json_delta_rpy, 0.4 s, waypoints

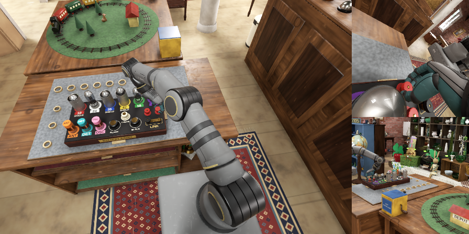R 493 157 86, 0 0 -100, -73 -68 0, 19, tips 12 22 104, 18 53 105, 3 54 105. Base. Head -9 56. Camera 10 149 724, 55 -8 -83, -15 -99 0

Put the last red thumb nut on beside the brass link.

{"arm": {"position": {"x": -0.3, "y": 0.7, "z": 0.0}, "rotation": {"roll": -0.2, "pitch": -0.3, "yaw": 2.3}, "grip": 0.28, "thumb": {"thumb_x": 0.1, "thumb_y": -1.2, "thumb_z": 0.0}, "index": {"index_x": 0.2, "index_y": 2.4, "index_z": 0.1}, "middle": {"middle_x": -0.1, "middle_y": 2.1, "middle_z": -0.1}}, "base": {"forward": 0.0, "left": -0.1, "turn_left": 0.0}}
